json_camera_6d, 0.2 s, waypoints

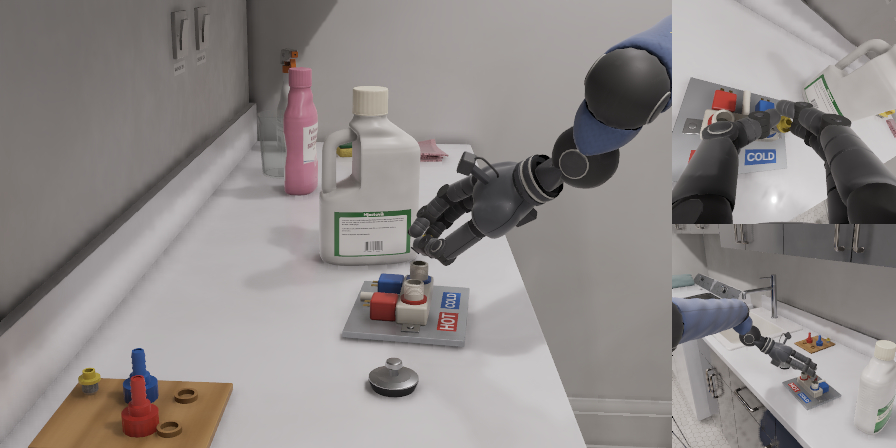R 128 15 1163, -63 36 68, 27 -72 63, 2, tips 0 -16 176, 15 -1 175, -15 19 178. Base. Camera 469, 0 -96 -29
{"arm": {"position": [0.128, 0.015, 1.163], "rotation": [-0.724, -0.588, -0.361, 0.271, -0.723, 0.635], "gripper": 0.002, "thumb": [0.000, -0.016, 0.176], "index": [0.015, -0.001, 0.175], "middle": [-0.015, 0.019, 0.178]}, "base": [0.000, 0.000, 0.000]}

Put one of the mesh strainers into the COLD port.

{"arm": {"position": [0.120, 0.021, 1.168], "rotation": [-0.709, -0.585, -0.393, 0.276, -0.744, 0.608], "gripper": 0.000, "thumb": [0.000, -0.009, 0.173], "index": [0.015, -0.001, 0.175], "middle": [-0.015, 0.009, 0.175]}, "base": [0.000, 0.000, 0.001]}
